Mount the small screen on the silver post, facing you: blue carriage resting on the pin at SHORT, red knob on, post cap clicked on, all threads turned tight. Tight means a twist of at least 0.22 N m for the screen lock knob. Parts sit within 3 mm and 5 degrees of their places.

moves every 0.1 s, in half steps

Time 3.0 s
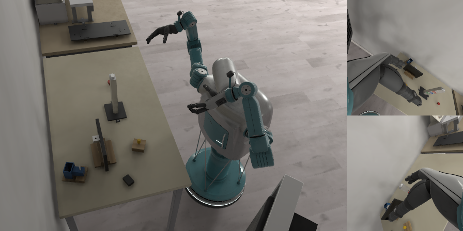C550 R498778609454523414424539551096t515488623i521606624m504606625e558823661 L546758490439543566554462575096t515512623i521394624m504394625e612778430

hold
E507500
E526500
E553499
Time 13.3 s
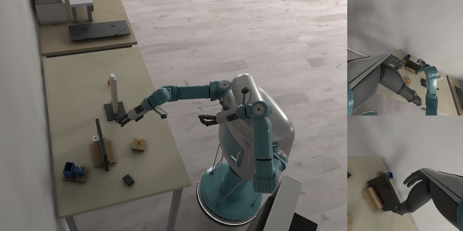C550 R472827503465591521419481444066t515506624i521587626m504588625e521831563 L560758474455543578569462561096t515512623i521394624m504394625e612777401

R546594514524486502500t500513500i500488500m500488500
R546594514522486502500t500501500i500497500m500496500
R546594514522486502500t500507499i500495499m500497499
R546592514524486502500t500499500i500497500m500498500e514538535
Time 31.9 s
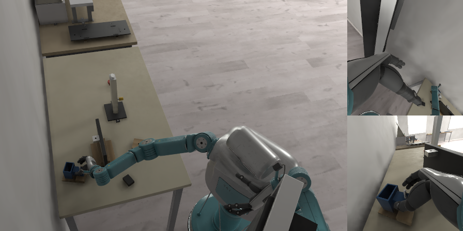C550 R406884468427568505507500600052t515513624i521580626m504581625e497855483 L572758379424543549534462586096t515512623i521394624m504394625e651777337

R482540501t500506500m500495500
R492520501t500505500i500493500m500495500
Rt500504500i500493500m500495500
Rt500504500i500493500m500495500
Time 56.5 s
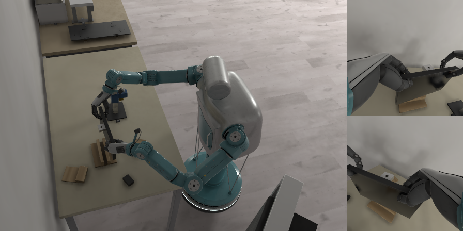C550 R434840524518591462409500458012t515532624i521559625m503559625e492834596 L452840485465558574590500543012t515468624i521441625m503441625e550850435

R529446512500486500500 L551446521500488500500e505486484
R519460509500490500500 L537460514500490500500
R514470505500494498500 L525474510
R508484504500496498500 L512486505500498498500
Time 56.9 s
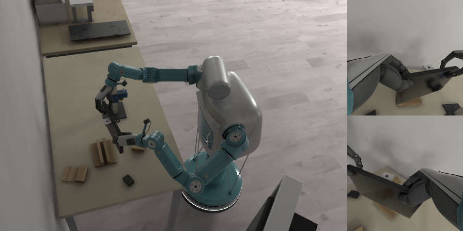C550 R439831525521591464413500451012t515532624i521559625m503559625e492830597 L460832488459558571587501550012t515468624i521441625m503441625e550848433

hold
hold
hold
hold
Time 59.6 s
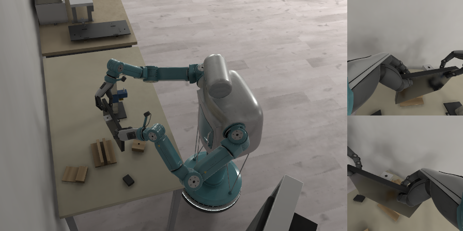C550 R439826526525587457413500450011t517531625i525558625m505558625e493827597 L461823488461564567587501550012t515468624i522441625m504440625e547840436

R502446500498500502500e513450487 L502448500e503462522
R500446502t505534484i498480490e513446487 L502446498e505458520
R500452502e515446489 L502454498e507458516
R500454502500500500500i501481492e515446491 L502456498e509458515
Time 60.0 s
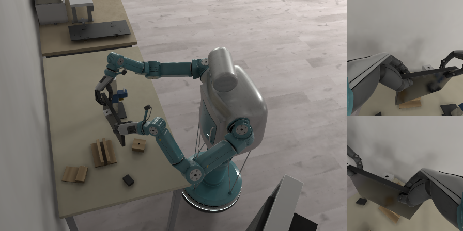C550 R440815526524587456414499450011t515531624i516558624m504558625e496816594 L461812489461564567587500550012t515468624i522441625m504440625e548831440

R500456502t506534485i504483493m501488494e513446491 L500456498e507458514
R500460502e513450491 L500458498e509460513
R500460500i502481492e513448491 L502460498e509460513
R500454500e513444491 L502456500e507458514
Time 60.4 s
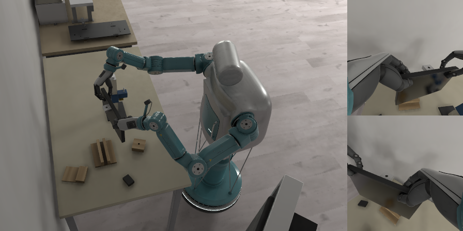C550 R440806526524587456414499450012t517532624i521558625m505558625e499805592 L461803488461564566587500550012t515468624i522441625m504440625e550822443

R500456500t503534485i499480491e513446491 L500458500e507458514
R500456500e513446489 L500458500e507458514
R500456500e513444489 L500456500e505456514
R502456500i495479490m500489495e513444489 L500458500e505458514
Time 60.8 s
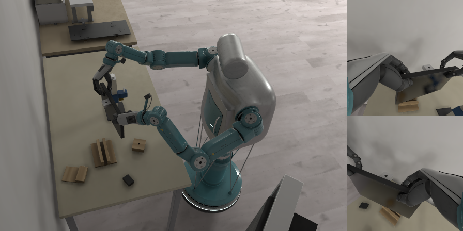C550 R439797526524587456413499450011t518531625i525557625m505558625e502793590 L461793488461564567587501550012t515468624i522441625m504440625e552812447

R502458500500500500500e513444489 L500460502e505458514
R500458500e513444489 L500458500e505458516
R498462500t504534484i500481491e513444489 L500462498e505460516
R498470500e513452491 L500472500e507468516
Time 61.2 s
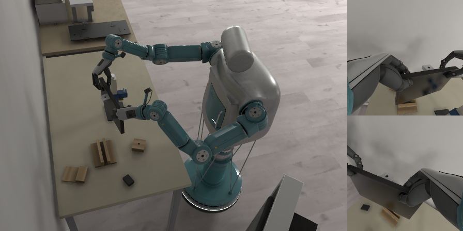C550 R439788526525587456414499450011t516532624i519558625m506558625e504782588 L461785488462564567587500550012t515468624i522441625m504440625e553803450

R498484500e508472492 L500484498e503482514
Re502490494 Le499496510
L498500500
R500496502500500498500
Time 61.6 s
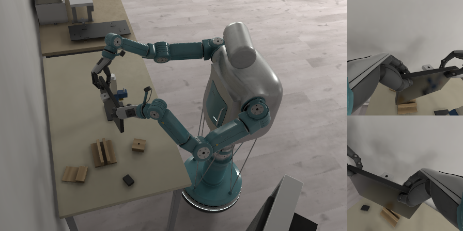C550 R439787525524587457413499450011t516532624i521558625m506559626e506779586 L460784488461564567587500550012t515468624i522441625m504440625e554802452

hold
R502494500500500500500
B500499499
B504491494
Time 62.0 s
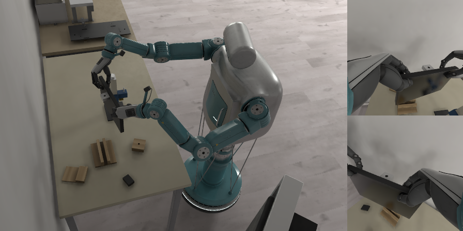C550 R439787526525587457413500450011t516532624i521558625m506559626e506778586 L460784488461564567587500550012t515468624i522441625m504441625e554801453

R502496502 B510479486
B516467478
B520457471
B523450467
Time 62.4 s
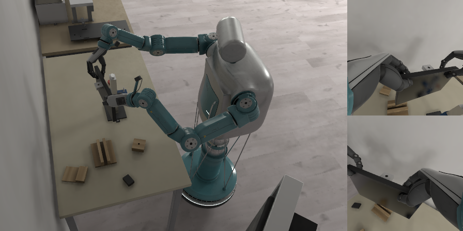C550 R428787548522587455410500456011t516532624i521558625m506559626e498778604 L447784509466564569590500544012t515468624i522441625m504441625e538801467

B524446465
B523447466
Rm499488494 B521452469
B518460473
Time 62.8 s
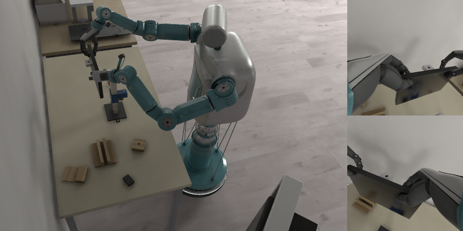C550 R412787587517586453406500465011t516532624i521558625m505559625e489778635 L427784547473564572594500535012t515468624i522441625m504441625e513801495

L505496493500500500500 B514470480
B508483488
hold
hold
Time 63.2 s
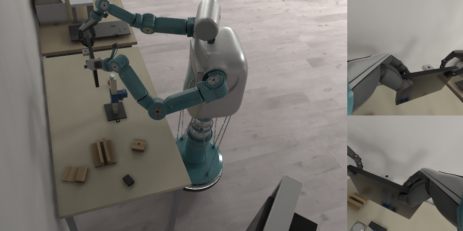C550 R408787603515586452405500469011t516532624i521558625m504558625e486778648 L421784562477565573595500531012t515468624i522441625m504440625e505801507

hold
hold
hold
hold
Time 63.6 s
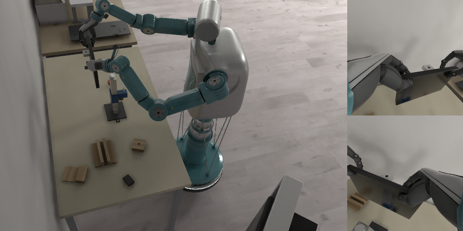C550 R408787602515587452405500469011t516532624i521558625m504558625e486778647 L421783561476564573595500531012t515468624i522441625m504441625e505801506

hold
Rt504534485i499481492m501487494
hold
hold
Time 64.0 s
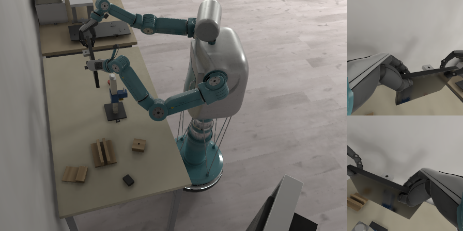C550 R408787602515587452405500469011t515532624i519558625m505559626e486778647 L421783561476564573595500531012t515468624i522441625m504441625e505801506

R519488505 L521490505e502498488
R540478512 L542480512e504494475
R564470521 L566468518t505469486m501512494e505496477
R581462526 L581462524e504498487
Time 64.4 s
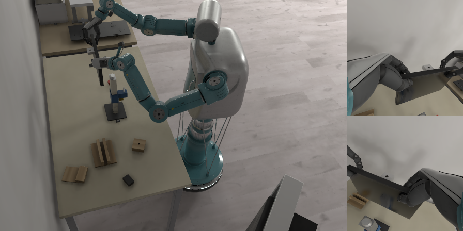C550 R416783604515587452405499469011t515532624i518558625m505559626e487784652 L429780563476564573595500531012t516468624i522441625m504441625e506801502

R591458528 L589460527
R596456530 L593458528
R596458530e515508556 L595458528
R596462532e522494580 L596462530e491474497
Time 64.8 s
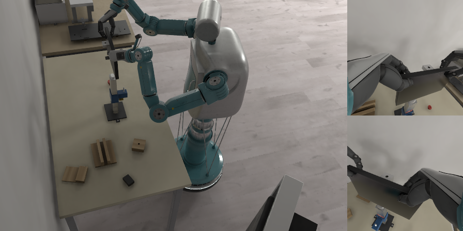C550 R436774609514587452405499469011t515532624i518558625m505559626e490790662 L449771569476564573595501531012t516468624i522441625m505441625e505800503

R593478536e532492592 L592480534e493474491
R587502537e543500595 L584504536e496492501
R568536536e549524580 L566538534
R550566535e552548563 L548564533
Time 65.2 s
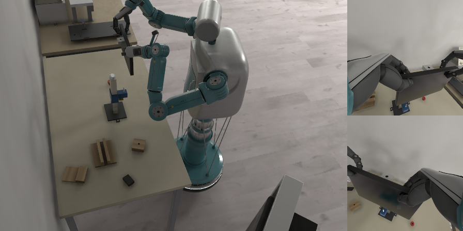C550 R454775617514587452405499469011t515532624i518558625m505559626e499791681 L467772576476564573595501531012t516468624i522441625m505441625e505799503

R531586530 L529586528
R516596526 L516598524
R507600517500500500500 L509602517
R505604507 L505604507e553566474
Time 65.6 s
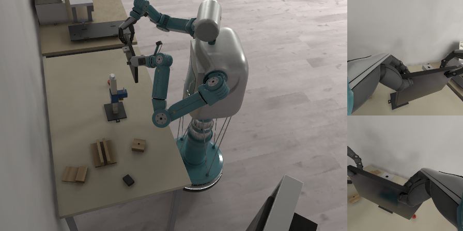C550 R458796622515587452405499469011t515532624i518559625m505559626e511805690 L471793581476564573595500531012t516468624i522441625m505441625e512813502

R504604497 L503606495e566570470
R502604486 L502606486
R500600474502500500500 L500602474
R499598466 L498598464500500502500
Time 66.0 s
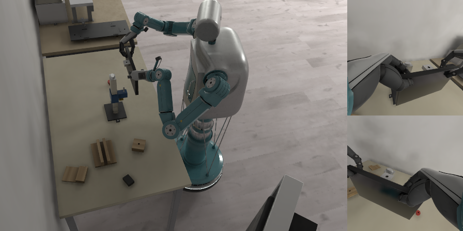C550 R458818620515587453405500469011t515532624i518559625m505559626e521815691 L471816579476564573595500531012t516468624i522441625m505441625e527827494

R496596460 L498596458
R496594458 L495594456e569516449
R492586463t504533485m500486493 L492588461e556508459
R489576469 L491578469e544506473
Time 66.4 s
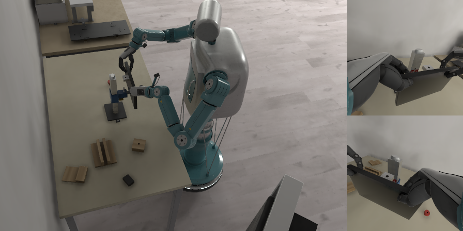C550 R457839611515587453405500469011t515532624i518559625m504559626e525825685 L470836570476564573595501530012t516468624i522441625m505441625e542831484

R489556481 L489558479e526504488
R489536492 L488536490e512504496
R491518497 L493518495e504502499
hold
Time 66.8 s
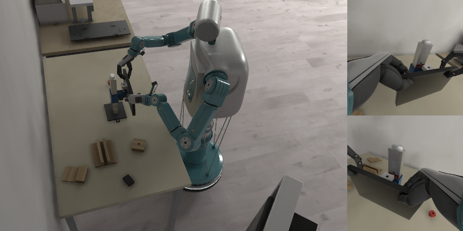C550 R455849608515587453405500469011t515532624i518559625m504559626e525828682 L468846567476564573595501530012t516468624i522441625m505441625e546832482

Lt503469486i498519492
hold
hold
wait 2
R498500502498500502500 L500502500498500502500
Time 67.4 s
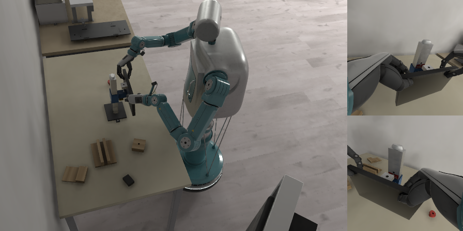C550 R455848608515587453405499469011t515532624i518559625m504559626e526828682 L468846567476564573595501531012t516468624i523441625m505441625e546832482

R498504502499500504500 L500506500499500504500
R498512502499500504500 L500512500
R500518500 L500518500
R500526500 L502526498
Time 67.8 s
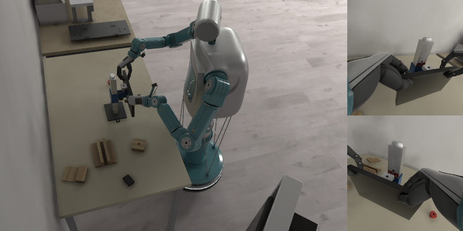C550 R454852608513587452405497469011t515532624i518559625m504559626e527829682 L468849567475564573595503531012t516468624i523441625m505441625e547833483

R500530500 L502532500
R500532500 L500532500
R500528502 L500528500
R500516500 L502518500
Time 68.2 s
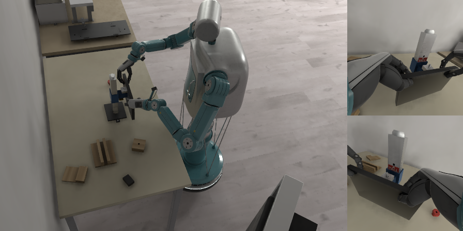C550 R454859608513587452405497469011t515532624i518559625m504559626e529831681 L468856567475564573595503531012t516468624i523441625m505441625e550835484

R500504500
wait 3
R500500500t501518494i501490496m501493496 Lt501483494i498510496m500506497
Rt500499500i500499500m500499500 Lt500501500i500501500m500501500
Ri500501500m500501500 Li500499500m500499500
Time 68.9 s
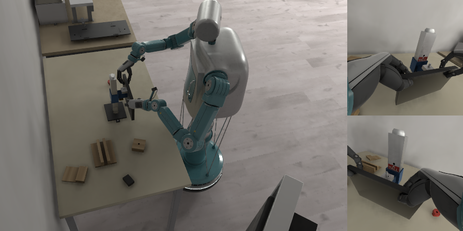C550 R454859608512587452405496469013t514531624i519559625m504559626e529831681 L468856567475564573595503531013t516469624i522440625m505440625e550835484

Rt500499500i499502500m500502500 Lt500501500i501498500m500498500
Rt500499500i499502500m500502500 Lt500501500i500498500m500498500
Rt500498500i500503500m500503500 Lt500502500i500497500m500497500
Rt501493499i501508500m500509500 Lt500507500i500492500m500492500
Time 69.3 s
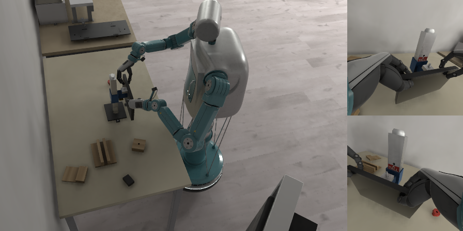C550 R454859608513587452405497469018t514528625i518561625m504562626e529831681 L468856567475564573595503531018t516471624i523438625m505438625e550835484

Rt501494499i502508500 Lt500506500i499493500m500493500
Rt501497500i502506500 Lt500504500
Ri502503500 Li499498500
hold
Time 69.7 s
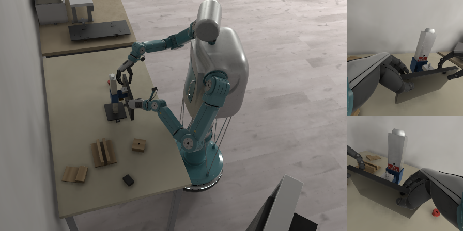C550 R454859608513587452405497469031t515523624i521570625m504570626e529831681 L468856567475564573595503531031t516477624i521431625m504431625e550835484

hold
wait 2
R499492504 L501494494t500499500
R498476510 L505482483
R497460519 L510470472
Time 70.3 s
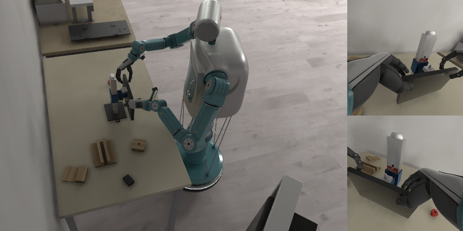C550 R454855610513587452405497469031t515523624i521570625m504570626e529830682 L469853565475564573595503531030t516476624i521430625m504431625e551834483

R493452523 L513462466e506474461
R493454521 L511464468e504472463
R495464517 L508472474e504478471
R498476510 L505482483e503486481
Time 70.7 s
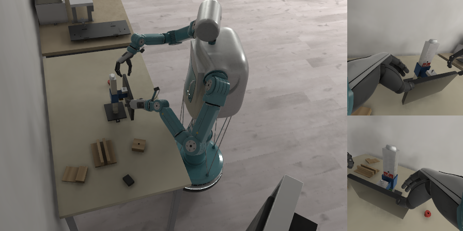C550 R453847614513587452405497469031t515523624i521570625m504570626e527826685 L471847559475564573595503531030t516476624i521430625m504431625e552829475

Le501494492
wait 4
L498500500
hold
hold
hold
Rt500499500i500502501m500499499
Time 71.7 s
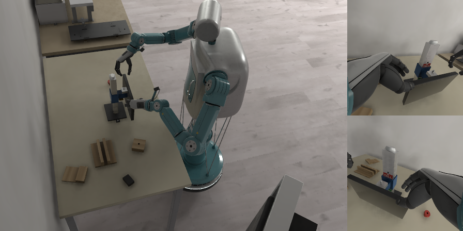C550 R453846614513587452405497469031t515523624i521570625m504570626e527826686 L471846558475564573595503531030t516476624i521430625m504431625e552828474

Rt500492501i500510502m501491495
Rt500479502i498523502m501478477
Rt500473500i495529499m502477462
Rt500473497i495524496m502486461
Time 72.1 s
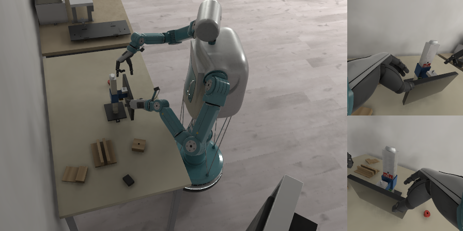C550 R453846614513587452405497469055t515501626i517597626m506546594e527826686 L471846558475564573595503531030t516476624i521430625m504431625e552828474

Rm501497475
Rm500498489
Rm500499494
hold
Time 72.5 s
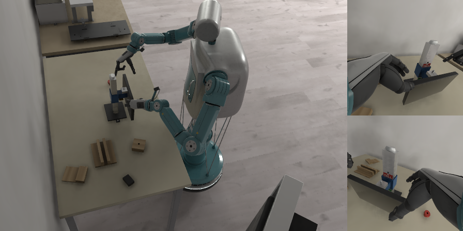C550 R453846614513587452405497469071t515488623i515605624m506544576e527826686 L471846558475564573595503531030t516476624i521430625m504431625e552828474

hold
hold
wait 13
R496508513498508500500t500510502i500490502 L504500483500494502500
R490516526496516501500t500515502i500484502 L506502463502488502500
